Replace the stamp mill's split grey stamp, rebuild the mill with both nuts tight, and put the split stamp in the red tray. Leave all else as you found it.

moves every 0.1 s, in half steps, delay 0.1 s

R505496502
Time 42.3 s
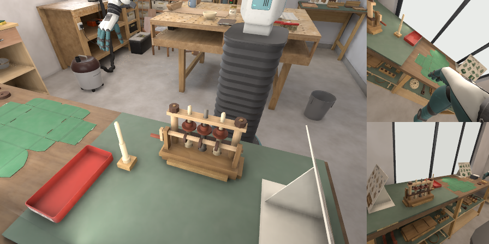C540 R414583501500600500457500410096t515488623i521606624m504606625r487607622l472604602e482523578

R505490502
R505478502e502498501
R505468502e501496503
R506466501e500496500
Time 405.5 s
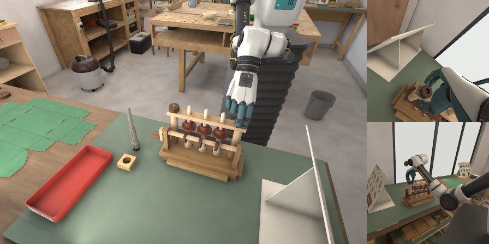C540 R545592366499600500492500400042t515518624i524576625m506576625r490541565l479539559e558582457

R501494503501382498500
R501496503501380498500
R499496502501384498500t500504500i500495500m500495500
R499494502501394498500
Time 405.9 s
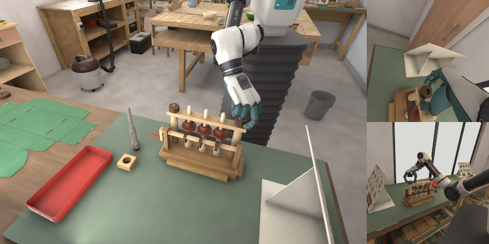C540 R545592366498600500567501426042t515518624i524576625m506575625r490541566l479539559e543573451

R501494503502414496500i500495500m500495500
R501494503501450498500t500503500i500495500m500495500
Rt500503500i500495500m500495500
Rm500499500
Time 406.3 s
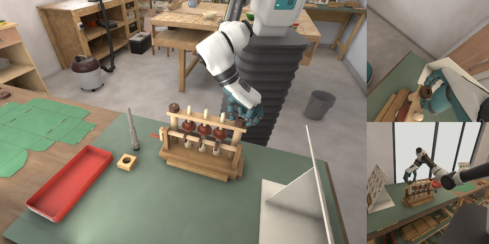C540 R545592365500600499594500467032t515523624i524569625m506569626r490541566l479539559e542564444

R500496504500510500500t500503501i499500500
R500496504500540500500t501508499i499495499m500494498r500500499
R503498503500574500500t502520494i498489496m499487495r500500497l500500498
R503498503500600500500t503525491i498484495m499483493l501500497
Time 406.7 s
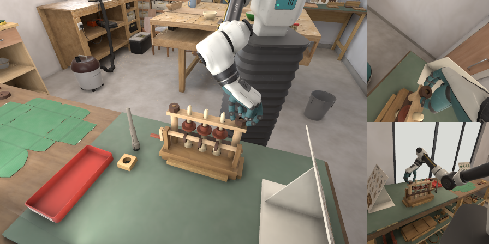C540 R545592366500600500588500452029t515525624i524568626m507569626r490541566l479539559e542570449

R503498503500616500500t502523492m499484494r500500497
R503496503500618500500t502524492m500484494r500500497l501501497
R504496502500618500500t502523493
R504496502500616500500t502522493i498486497m499484495r499500497l500500498
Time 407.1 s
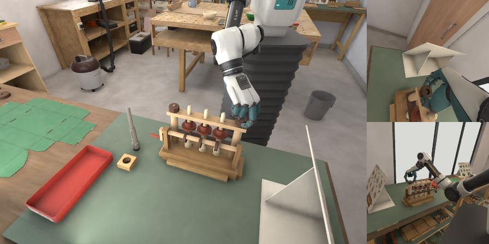C540 R545592366500600500529500404026t515527624i524567625m506568625r491541562l479540556e553581457

R504496502500618500500t502520494i498488497m499486495r499500497l500500498
R504496502502620501500t502518495i498489497m499488496l500500498
R504498502501624503500t501514497i498491498m500490497r500501497l500501498
R504498502501626503500t501512497i498492498m500491497l500501498
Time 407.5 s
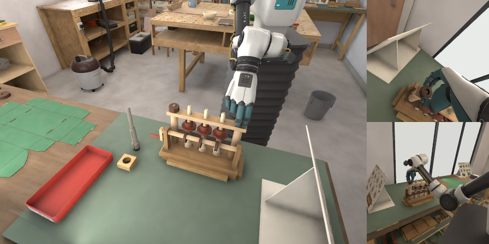C540 R545592365501600500450500414027t515526624i524566625m506568626r490540559l479540553e572580455

R504498502502626501500t500510498i499494499m500492498
R504498502502622501500t500509498m500493498r500501499l500501499
R504498502502620501500r500501499l500501499
R504498502502612501500t501509498i499495499
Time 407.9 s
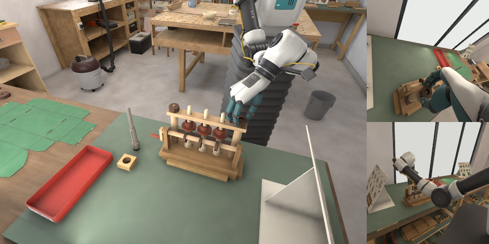C540 R545592365500600499402500481028t515525624i524566626m506568626r490542557l478541551e578568444

R504496502503600499500t501507498i499496499m500494498r500501499
R505496502503570499500t501504499i499498499m500497499
R505496502501536498500t501500500i500501500m500501500r500500501
Rt500498500i500502500m500502500r500499501
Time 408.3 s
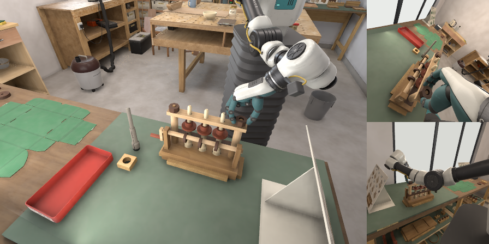C540 R545592365499600500408500539029t514525624i524567626m507569626r490543556l478542551e576554434

R505496502500496500500t500495500i500504500m500504500
R503496503500474500500t500492500i500509499m500506499r500499502l500499501
R503498503500444500500t501495500i499509499m500506499r500500504l501498505
R503498503500416500500i499505499m500503499r500499503l500499504
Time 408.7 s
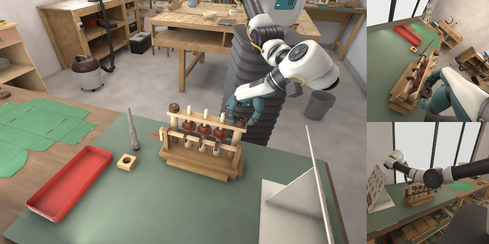C540 R545592365500600500405500531040t514519624i524574625m507574625r490541558l478541551e577560438

R503496503500396500500i499500500r500499506l500499503
R502496505499384502500m500499500l500499504
R502496505499382502500r500500504l501499504
R500498504499378502500r500500502
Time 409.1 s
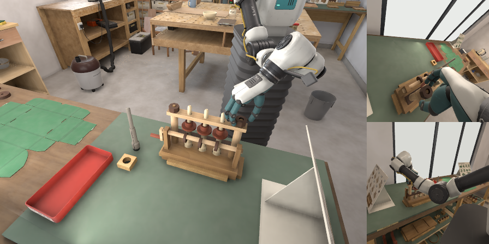C540 R546592365501600500408501460043t515518624i523576625m507576625r490540564l478539557e577575451

R500496504499376502500r500500502
R500496504499374502500l500500501
R501496503500378500500
R501496503500380500500
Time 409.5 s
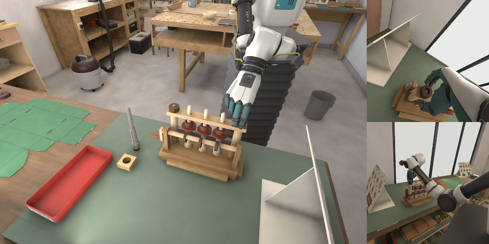C540 R545592366499600500479500402043t515518624i523576625m507575625r490540566l479539559e564582457

R501496503500384500500
R501494503501382498500
R501496503501382498500
R499496502501382498500t500505500i500495500m500496500
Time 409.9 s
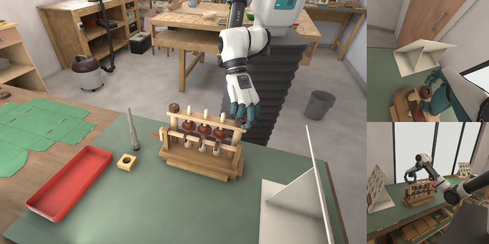C540 R545592366499600500547501412043t515518624i523576625m507575625r490540566l479539559e546577454

R499496502501390498500i500491500
R499492502501408498500i500496500m500496500
R501494503501444498500t500503500i500496500m500496500
R500494504501476498500t500503500i500501500m500496500
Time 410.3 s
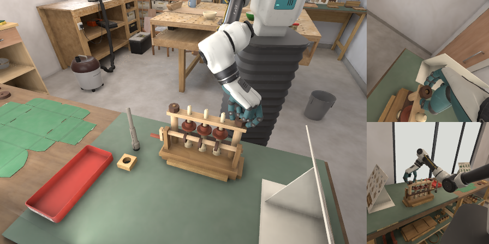C540 R545592365499600499593500463034t515522624i523571625m507571625r490540566l479539559e542565444

Rt500503500m500496500
R500496504t500499500i501500500m499500500
Rt501512498i500493499m499494498r500500498l500500499
Rt502524492i499486496m499488495r500500497l501500497
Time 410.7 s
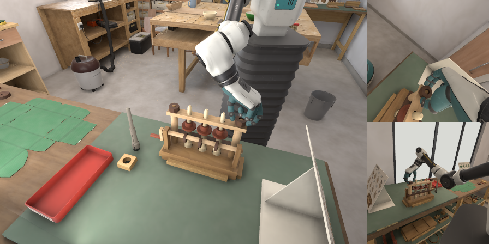C540 R545592366500600500595500467032t515524624i524570625m506570626r490540566l479539559e542564444

Rt503533487i498483495m500483493
Rt502524492i498488497m500487495r500500497l501501497
Rt501519494i498491498m500489496r500500497l501501497
R504496502500518500500t501518495
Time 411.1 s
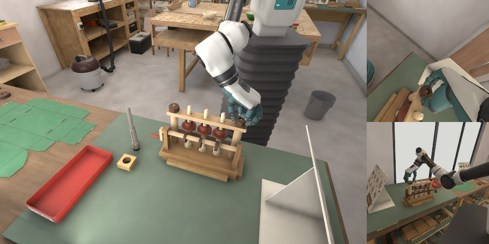C540 R545592366500600500595500467026t516527624i524568625m506569625r490540563l479540556e542564444

R504496502499550502500t501516495i498492498m500490497r500500497l500500498
R503498503499582502500t501515496i499493498m500491497r500500497l500500498
R503498503500606500500t501516495i499492498l500500498
R504498502500616500500t501514496i499493498r499501497l500501498
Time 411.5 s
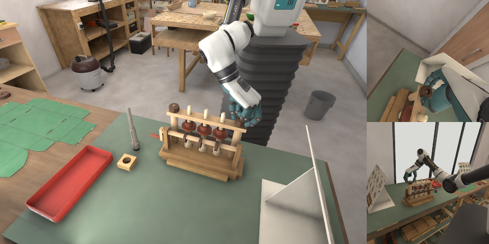C540 R545592366499600500575500434027t515527624i524568625m506569625r491540559l479540553e543574453

R504498502500620500500t501517495i498491498m500490497
R504498502500618500500t502522493i498489497m500487496
R504498502500618500500t502523492r500501499l500501499
R502498501499618502500
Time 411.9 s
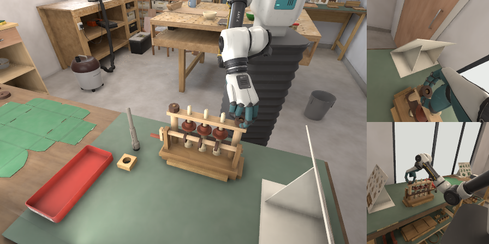C540 R545592366501600500503500400026t515527624i524567625m506569625r490541557l479541552e560582458

R502498501501622503500t502522493r500502499
R502498501502626501500
R502498501502626501500
R502498501502624501500t501519494i498491498m499489496
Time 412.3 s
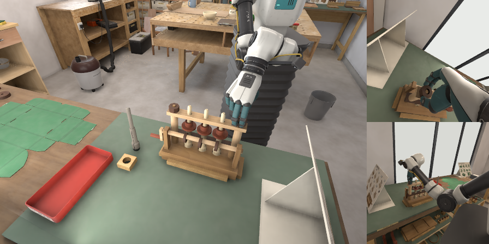C540 R545592365501600499427500431026t516527624i524567625m507569625r490543556l478542551e575577453

R502498501502622501500
R502498501502618501500t501518495i499492498m499490497
R502498501500606500500
R501496503500592500500t501514496i499493498m500492497
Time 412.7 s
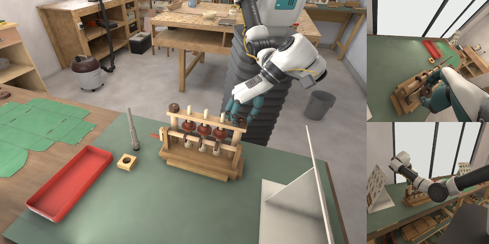C540 R545592365500600500400500507026t516527624i524567625m505569625r490543556l478542551e577562440

R503496503500560500500t501505499i499498500m500497499
R503496503500528500500t500499500i499501500m500501500
Rt500497500i500503500m500503500
R503496503500492500500t500495500i500505500m500504500
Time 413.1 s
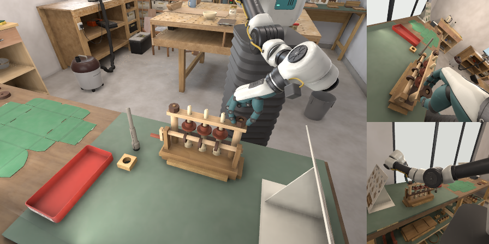C540 R545592365500600500409500541029t515525624i524569625m505570625r490543556l478542551e576554434

R503498503500464500500t500493500i500507500m500506500r500499502l500499501
R503498503500434500500m501504500r500498506l501498505
R503498503500408500500t500497500i500502500r500499504l500499504
R503496503500392500500r500499503l500499503
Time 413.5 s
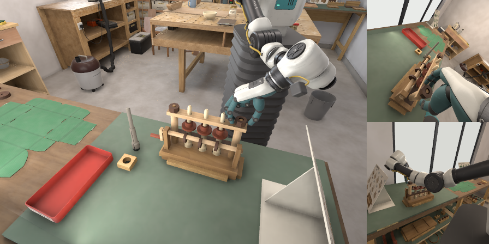C540 R546593365500600500401500512042t515519624i524576625m506575625r490541560l479540554e578565442

R500496504499384502500r500498503l501498503
R500496504499382502500r500498504l501498503
R500496504499378502500
R500496504500376500500r500500502
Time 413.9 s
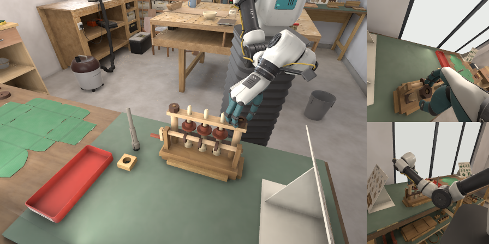C540 R545593366500600500422500438042t515518624i524575625m506576625r490539564l479538557e574579454

R501496503500376500500l500501501
R501496503498380499500r500501501
R501496503498382499500r500501501
R501496503500380500500l500500501
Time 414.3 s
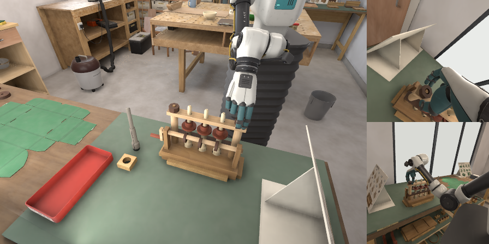C540 R545593366499600500504500400042t515518624i524575625m506576625r490540565l479539559e557582458

R501496503500378500500
R501496503501378498500
R501496503501384498500t500504500i500495500m500495500
R499494502501396498500
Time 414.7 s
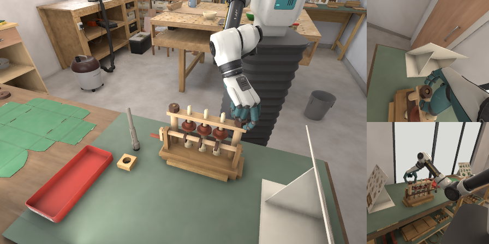C540 R545593366499600499570501428042t515518624i524575625m507576625r490540566l479539559e543573451

R501494503501422498500i500495500m500495500
R501494503501458498500t500503500i500495500m500495500
Rm500495500
Rt500503500
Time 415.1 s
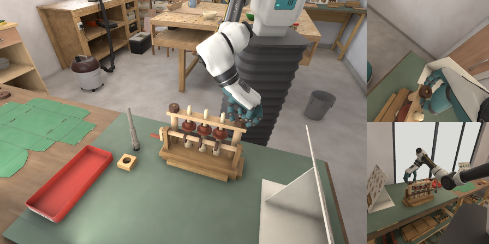C540 R545593366500600499594500467032t515523624i524569625m506569625r490540566l479539559e542565444

R500496504502516501500t500503501i500500499m500501500
R501496503502546501500t500499501i500499500m500499500
R501498503500580500500t501510498i499493499m500492498r500500499l500501499
R503498503500604500500t502521493i498488497m499487495r500500497l501500497
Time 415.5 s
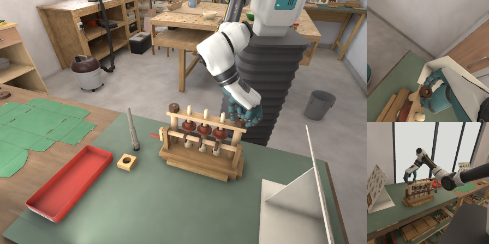C540 R545592366500600500586501449031t515524625i524569625m507570626r490540566l479539559e542571449

R503498503500616500500t502522493i498487497m499486495l501501497
R503498503500620500500t502521493i498486496m499485494r500500497
R503496503499620502500m500485495r500500497l501501498
R504496502499618502500t501519495i498487497m500486496l500500498
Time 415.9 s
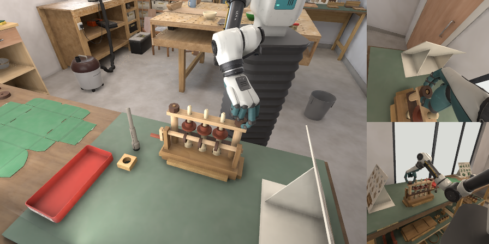C540 R545593366501600500525500403026t516527624i524567625m506569626r490540562l479540556e554581458

R504496502499618502500t501517495i498488497m500487496r500500497l500500498
R503498503502622501500t501516496i498489497m499488496r500500497l500500498
R503498503502626501500t500513497i499492498m499490497l500501498
R504498502502626501500t500510498i499493498m499492497r500501497l500501498
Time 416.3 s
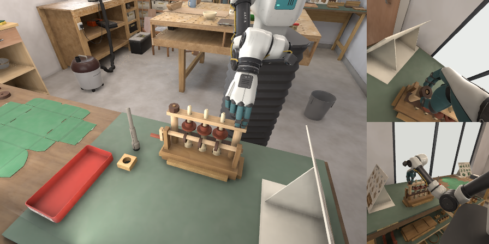C540 R545593365501600499446500416027t516526624i524566626m506568626r490540559l479540554e572580455

R504498502504626502500t500507499i499495499m500493498l500501498
R504498502504620502500t500507499m500494498
R504498502502618501500t500506499i499496499r499502499
R505498502502608501500m500495498r499502500
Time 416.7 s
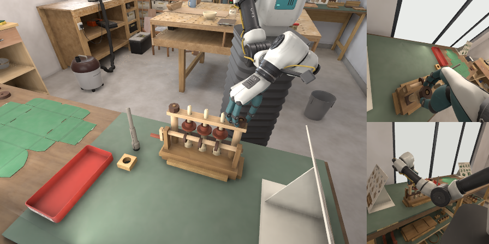C540 R545593365501600499401501485028t515524625i524566626m506568626r490541557l478541551e577568444

R504496502502596501500t501505499i500497499m500496499r500501501l500500501
R505496502502564501500t501502500i500499500m500498500r500499500
Rt501499500i500501500m499500500l501500500
Rt501497500i500503500m500502500r500499499l500500499
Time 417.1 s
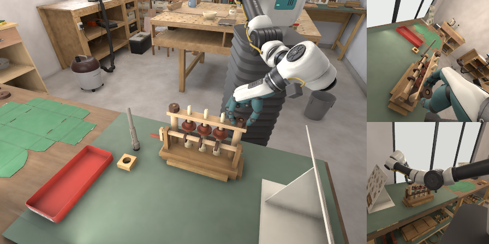C540 R545593365499600500408499540029t514524625i524567626m507569627r490542557l478541552e576554435

R505496502501494498500t500495500i500504500m500504499
R504496502501468498500t500493500i499509500m500507499r500499502l500499502
R503498503500438500500t500496500i499508500m500506499r500499506l501498505
R502498505500410500500i499505500m500503500r500499506
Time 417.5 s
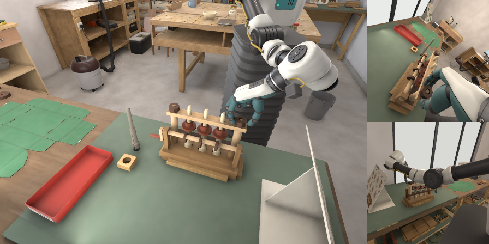C540 R545593365500600500402500521043t514518625i524576626m506575625r490540559l478540553e577561438

R502496505499394502500i500500499m500501500
R500496504499384502500r500500502l500500502
R502498505499380502500i500499500m500499500r500500502l500500502
R500496504500378500500r500500502
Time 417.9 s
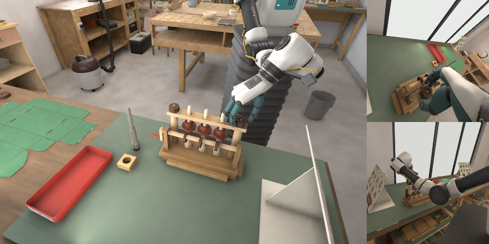C540 R545593365500600500410500457043t514518625i524575625m506576625r490540563l479539557e577576451

R500496504500376500500r500500502l500500502
R501496503499374502500r500500502
R501496503497376501500
R501496503498382499500
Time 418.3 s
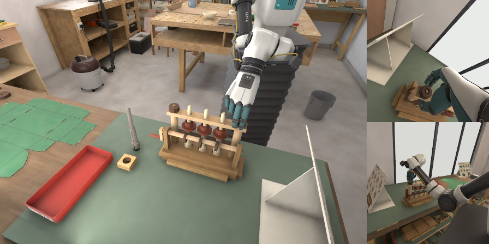C540 R545593366499600500473500404043t515518625i523576626m506575626r490540565l478539559e563582458

R501496503501384498500
R501496503503382499500
R501496503503382499500
R501496503501382498500t500505500i500494500m500495500
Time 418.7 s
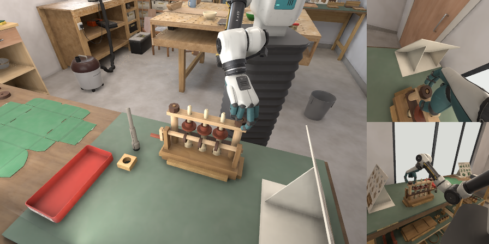C540 R545593366499600500551501414043t515518625i523576626m506575626r490540566l478539559e545576454

R499494502501394498500
R499494502501416498500t500505500i500494500m500494500
R501494503501450498500t500505500i500495500m500494500
R503494503501480498500t500505500i500499500m500499500
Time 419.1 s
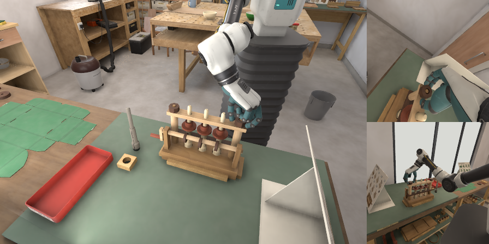C540 R545593365499600500593501464033t515522625i524571626m506570626r490540566l478539559e542565444

Rt500502499i500497499m500498499
R500496504t502515496i499492498m500493497r500500498l501500499
Rt503525492i498485496m500486495r500500497l501500497
Rt502523493i498487496
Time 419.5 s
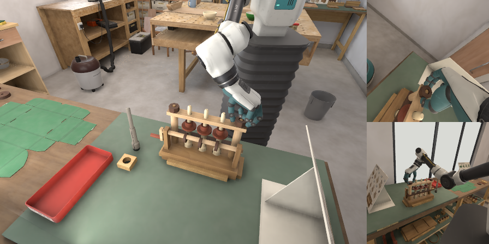C540 R545593366500600500595500467028t515526624i524568625m506569625r490540564l479539558e542564444

Rt502518495i499489497m499489496r500500497
Rt502517495i499490497m499490496r500500497l501501498
Rt502516496i499491498l501501498
R501496503500524500500t502515496i499492498m500491497r500500497l500501498
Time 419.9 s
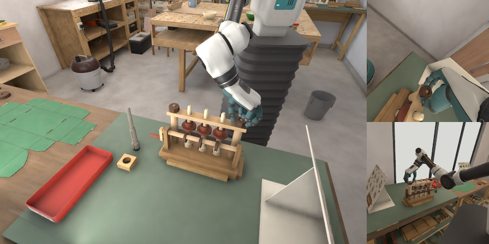C540 R545593366500600500594500467027t515526624i524568625m506568625r490540561l479540555e542564444

R503496503500556500500t502516496l500500498
R502496505500590500500r500501497l500500498
R505496504500610500500t501517495i498491497m500490496l500501498
R505496504500618500500t502519494i498490497m500489496
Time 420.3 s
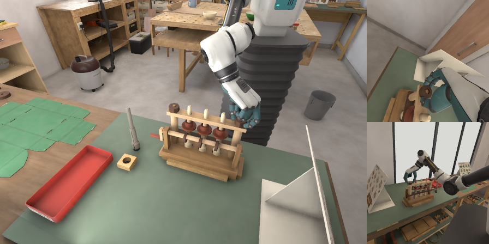C540 R545593366500600500565500424027t515526624i524568625m506569625r490541558l479540553e544575453

R505496502499620502500t502520494i498489497r499501499l500501499
R505496502499618502500m499488496r499501499l500501499
R505496502499618502500t503521493m499487495
R504496502500620500500r500501499
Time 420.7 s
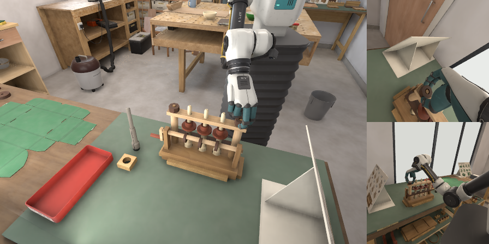C540 R545593366500600500490500401027t515527624i524568625m506569625r490542557l478542551e561583458

R504496502500624500500r500501499
R504496500501626503500t502520494
R504496500501626503500
R504496500502626501500
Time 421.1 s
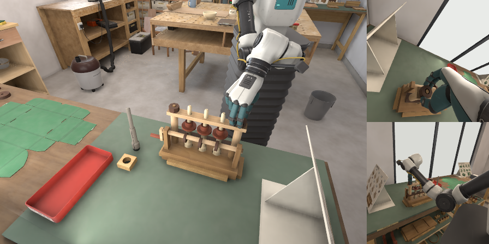C540 R545593366501600500418500442027t515526624i524568625m506568625r490542556l478542551e576577453

R504496500502622501500
R504496500502616501500
R504496500502606501500m500489496r500501500
R504494502502588501500t502514496i499493498m500492497
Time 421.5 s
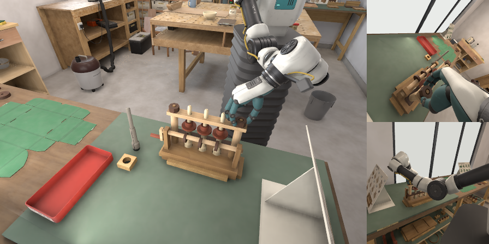C540 R545593365500600499402500518027t514526624i524567625m506569625r490542556l478542551e577562439

R504494502502554501500t501504499i500498499m500497499r500500499
R504494502500524500500t501498500i500501500m500501500r500499500
R504494502501504498500t501496500i500503500m500503500
R503494503501488498500t501494500i500505500m500505500
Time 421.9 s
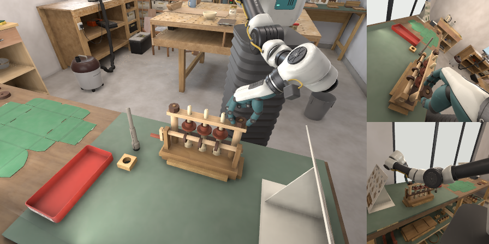C540 R545593365500600499409500541031t514524624i524570625m506571625r490542556l478542551e576555435

R505496504500458500500t501494500i500507500m500505499r500499502l500499501
R505498504500428500500i500505500m500503500r500499506l501498505
R505498504500404500500i500502500r500499505l500498504
R502496505499390502500t500499501m501501501l500500504
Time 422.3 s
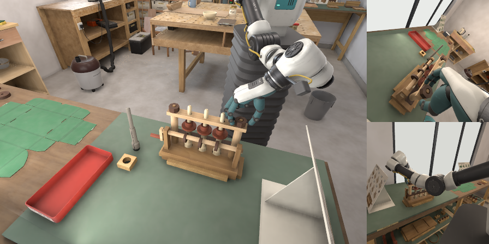C540 R546593365501600500400501499042t515519624i524576625m506575625r490541561l479540555e578567443

R502498505499384502500r500500502l500499504
R500496504499380502500r500500502l501499504
R500496504499376502500r500500502
R500496504499374502500r500500502
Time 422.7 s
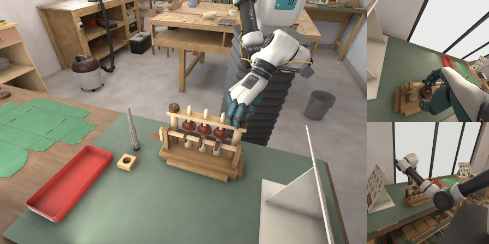C540 R545593366500600500432500426043t515518625i524575625m507576626r490541563l479539559e574580455

R501496503499376502500r500500502
R501496503500382500500r500500502
R501496503500382500500
R501496503501384498500
